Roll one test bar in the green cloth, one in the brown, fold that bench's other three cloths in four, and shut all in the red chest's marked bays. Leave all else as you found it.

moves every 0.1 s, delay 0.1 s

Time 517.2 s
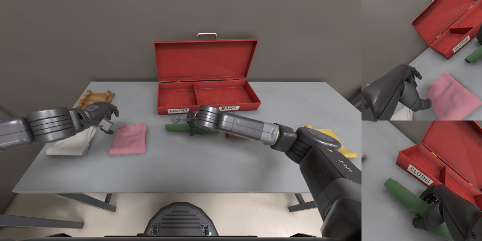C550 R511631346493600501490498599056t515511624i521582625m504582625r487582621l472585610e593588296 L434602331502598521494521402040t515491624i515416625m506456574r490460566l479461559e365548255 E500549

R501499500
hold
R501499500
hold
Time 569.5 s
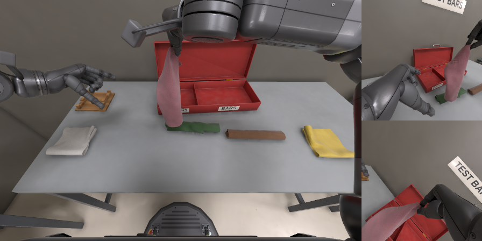C550 R496540345499587550466453581000t512539626i517551626m507545563r490543556l478542551e584522304 L441567335571569509491522403071t515511623i515395624m506456580r489460576l479462578e362551242 E500549

Lm500500498r501500498l500498495
Ll500499497
Lr500500498
Lr500499497l501500499
hold
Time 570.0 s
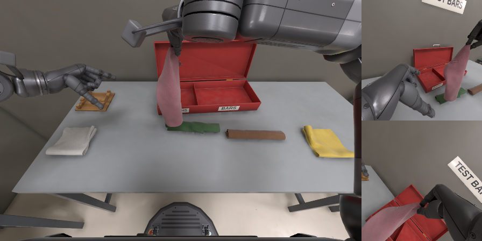C550 R496540345499587550466453581000t512539626i517551626m507545563r490543556l478542551e584522304 L441567335571569509491522403071t515512623i515396624m506457574r490461568l478461560e362551242 E500549

hold
hold
hold
hold
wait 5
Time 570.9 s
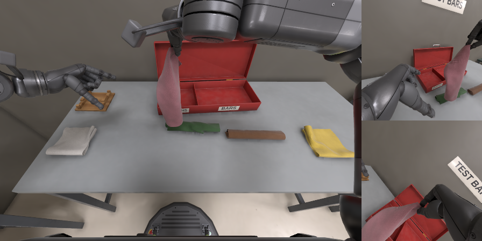C550 R496540345499587550466453582000t512539626i517551626m507545563r490543556l478542551e584522304 L441567335571569509491522403071t515512623i515396624m506457574r490460566l479461560e362551242 E500549

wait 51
Lt500498501i500501500
R501499499500498501500 L501498500500501500500t500497501i500502501
R501499498500496501500 L501498500500502501500
R502499498501494500500 L502497500501503502500t500497501i500501500
R501499498501491501500 L502496500502504502500t500496501i500503501
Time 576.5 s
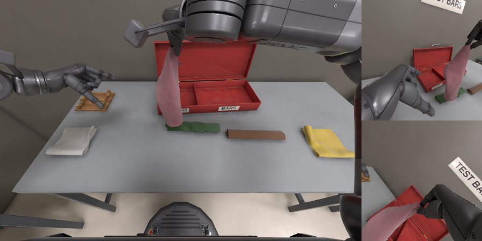C550 R495540345497587550464453581000t512539626i517551626m507545563r490543556l478542551e585523304 L440567335571570508489522403068t515510624i515398625m506457574r490460566l479461560e363551243 E500549

R501499497501490501500e515506496 L501496500502505502500t500491502i500509502m500500498r500500498l500500498
R501499496501488501500 L501496501502506502500t500499500i500501500m500499500r499500500l500500499
R501499496501487501500 L502495501503506503500t500496501i500505501m500500499r500500499l500500499
R501500497501486502500 L501495501503507503500t500502499i500497499m500500501r500500501l500500501
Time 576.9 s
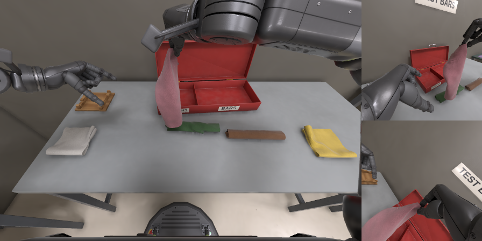C550 R495540344489586550453451573000t512539626i517551626m507545563r490543556l478542551e591526302 L440565336570572505482524405058t515503625i515405627m506456573r490460565l479461559e363551244 E500549

R501500496501484502500 L502495500503508503500t500499500i499500500
R501500496501483502500 L502495501504508503500t500494501i500506501m500500499r500500499l500500499
R501499496501482502500 L501494501504508503500t500498499i500502499m500500501r500500501l500500501
R501499496501482502500 L501494501504508503500t500499499m500500501r500500501l500500501
